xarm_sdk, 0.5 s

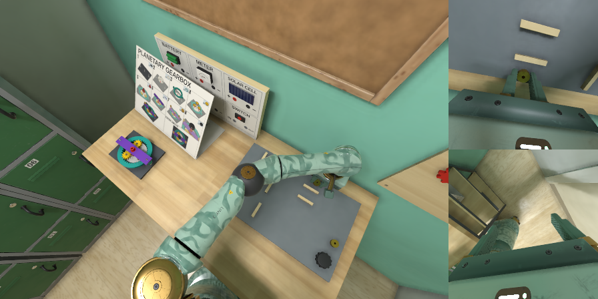R 505 -404 187, 0 0 -100, 0 -100 0, 110. L 670 281 25, -1 0 -100, -45 89 0, 25. Camera 275 229 776, 18 41 -89, 88 -46 -4
right.set_servo_cartesian([504.9, -403.8, 187.0, 179.9, 0.0, 0.0])
right.set_gripper_position(850)
left.set_servo_cartesian([670.2, 280.6, 24.8, 179.7, -0.3, -153.3])
left.set_gripper_position(190)

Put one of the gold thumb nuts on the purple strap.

right.set_servo_cartesian([504.8, -403.7, 186.9, 179.9, 0.0, 0.0])
left.set_servo_cartesian([669.8, 280.8, 54.5, 179.8, -0.4, -153.0])
left.set_gripper_position(54)
